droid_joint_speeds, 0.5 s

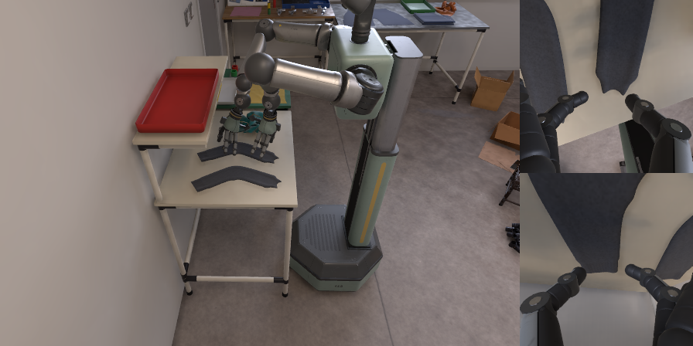R joints 95 23 -125 98 -35 -23 43, 616 -49 66, 46 23 -86, -44 90 0, 48, tips 0 -35 145, 23 103 128, 0 31 146, -23 100 132. L joints 109 7 -124 120 -52 -3 -100, 394 8 104, 7 -6 -100, -48 -88 1, 46, tips 0 33 145, 23 -99 132, 0 -30 147, -23 -99 132. Torso joints 767. Base. Camera 366 1243 1039, 4 -74 -67, -100 -3 -2

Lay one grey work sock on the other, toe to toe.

[-0.13, -0.23, 0.02, -0.43, 0.05, 0.16, -0.08, 0.62, 0.000, 0.000, 0.000, 0.000, 0.000, 0.000, 0.000, 0.000, 0.000, 0.000, 0.000, 0.000, -0.20, -0.13, -0.12, -0.24, 0.08, -0.10, -0.12, 0.64, 0.000, 0.000, 0.000, 0.000, 0.001, 0.002, 0.000, 0.000, 0.000, 0.000, 0.001, 0.002, 0.011, 0.000, 0.000, 0.000]
